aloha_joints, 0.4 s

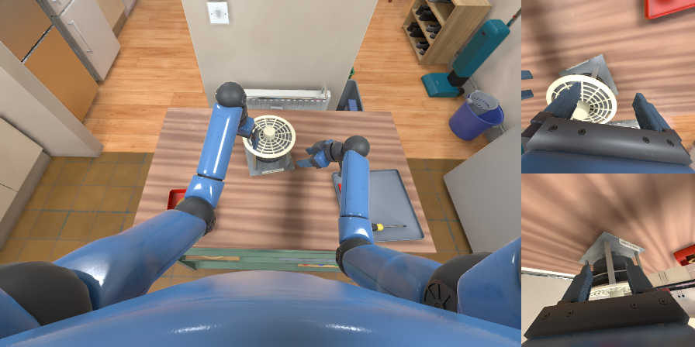R joints 11 12 88 35 -82 -64, 583 -181 122, 37 51 -78, -81 59 1, 60. L joints -17 29 87 1 -108 -5, 597 55 216, 12 -5 -99, 39 92 0, 94. Torso joints 845. Base. Head -1 61. Camera 96 -1 873, 49 -1 -87, -2 -100 0
[-0.297, 0.511, 1.516, 0.014, -1.892, -0.095, 1.00, 0.187, 0.203, 1.529, 0.617, -1.434, -1.120, 0.64, 0.845, 0.000, 0.000, 0.000, -0.019, 1.061]

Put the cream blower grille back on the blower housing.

done
